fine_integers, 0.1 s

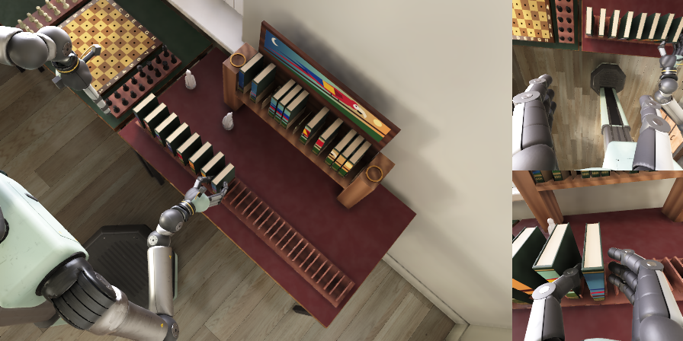R 559 -175 122, 91 0 -42, 0 -100 0, 32, tips 0 -26 145, 23 24 147, 0 24 147, -23 24 147. L 433 190 508, 0 0 -100, 0 -100 0, 126, tips 0 76 145, 23 -74 147, 0 -74 147, -23 -74 147. Base. Camera 302 -487 1552, 26 16 -95, 67 -74 6
55858,-17488,12222,26423,-52,16943,3243,0,-2602,14466,2303,2380,14678,0,2410,14711,-2303,2393,14668,43343,18991,50772,-31407,1,18,12610,0,7574,14486,2303,-7408,14653,0,-7408,14653,-2303,-7408,14653,0,0,0

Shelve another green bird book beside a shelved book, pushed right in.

55901,-17485,12198,26433,-61,16947,2684,0,-2302,14466,2303,1980,14678,0,1910,14610,-2303,1993,14668,43412,18996,50731,-31401,0,29,12610,0,7576,14485,2303,-7410,14652,0,-7410,14652,-2303,-7410,14652,3,-5,0
